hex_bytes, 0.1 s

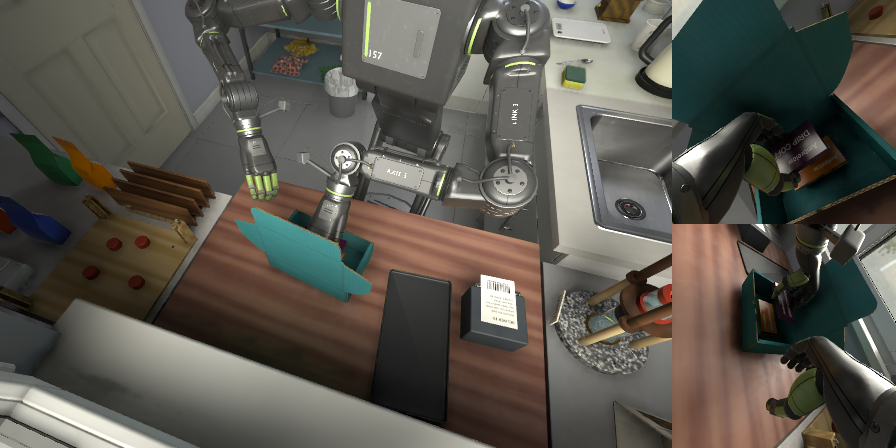R -193 637 547, -15 98 -9, 46 -1 -89, 58, tips 15 10 125, 21 83 125, 4 83 125, -12 84 122, -28 86 110. L -39 659 387, 0 100 0, 46 0 89, 53, tips 15 -15 124, 21 -83 126, 4 -82 126, -13 -82 122, -28 -79 109. Base. Camera 770, -1 83 55, 100 1 0

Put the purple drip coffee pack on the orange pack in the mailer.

8008008008008008006548008008008008008008008008008008008008008008008268078B48008008009A7800800800800800800800800800800800800800800800800800800
